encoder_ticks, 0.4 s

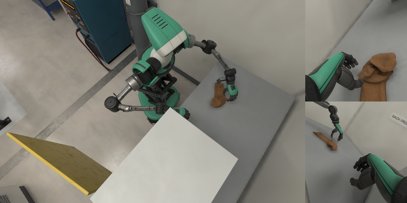R joints 138 103 -123 137 87 -39 -1, 449 -233 966, 30 22 -93, 75 55 37, 32, tips 15 23 124, 21 70 125, 4 70 125, -13 71 122, -27 72 109. L joints 67 43 -52 94 58 -65 14, 623 158 864, 3 -2 -100, -89 45 -4, 50, tips 15 -14 124, 21 -79 126, 4 -79 125, -13 -80 122, -28 -82 109. Torso joints 190. Base. Camera 539 -602 1993, -30 28 -91, 76 65 -5
3616,3223,651,3608,3041,1603,2041,32,15,23,124,21,70,125,4,70,125,-13,71,122,-27,72,109,2809,2542,1458,3114,2706,1305,2202,50,15,-14,124,21,-79,126,4,-79,125,-13,-80,122,-28,-82,109,190,0,0,2048

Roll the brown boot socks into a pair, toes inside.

3616,3224,651,3608,3041,1603,2041,32,15,23,124,21,70,125,4,70,125,-13,71,122,-28,73,109,2772,2538,1447,3102,2679,1349,2201,50,15,-14,124,21,-79,126,4,-80,125,-13,-80,122,-28,-82,109,190,0,0,2048
